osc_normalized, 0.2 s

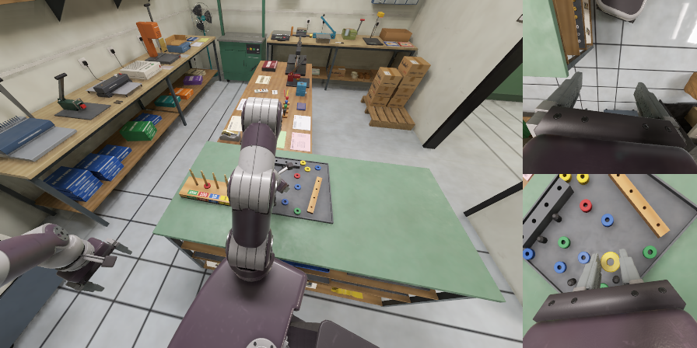R 87 -561 121, -24 -49 -84, -90 43 1, 35. L 435 13 212, 0 0 -100, -11 99 0, 94. Base. Head -65 50. Camera -26 -72 803, 27 -58 -77, -90 -43 0

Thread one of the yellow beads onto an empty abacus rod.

[0.249, 0.083, 0.123, 0.018, -0.007, 0.155, 0.47, 0.000, 0.000, 0.000, 0.000, 0.000, 0.000, -1.00, 0.000, 0.000, 0.000, 0.000, 0.000]
